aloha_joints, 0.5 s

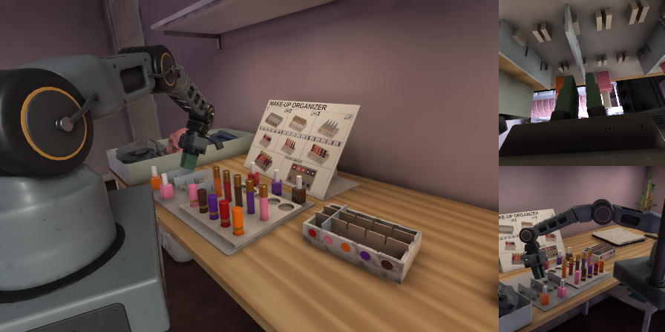R joints -60 72 47 16 81 35, 298 510 81, -40 -14 -91, 34 -94 0, 14. Torso joints 517. Base. Camera 196 -352 358, 34 88 -33, 93 -38 -5
[-1.043, 1.261, 0.813, 0.278, 1.415, 0.604, 0.15, 0.517, 0.000, 0.000, 0.000]

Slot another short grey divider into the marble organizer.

[-1.043, 1.312, 0.781, 0.279, 1.396, 0.599, 0.15, 0.517, 0.000, 0.000, 0.000]
